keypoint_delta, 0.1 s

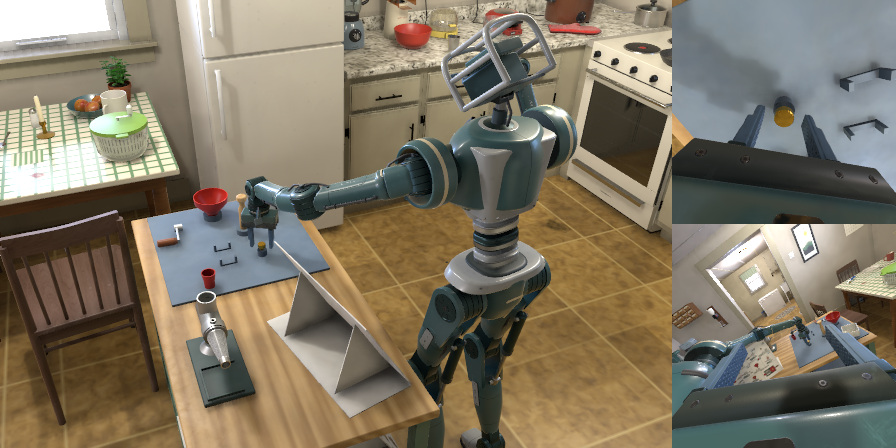R 375 719 1946, -96 7 -29, -26 28 92, 110. L -244 1197 1745, 0 100 0, -99 0 15, 52. Base. Camera 1248, 0 54 84, 100 0 0

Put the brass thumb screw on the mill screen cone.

R500500500 L499505500500500500500500501 B500500500
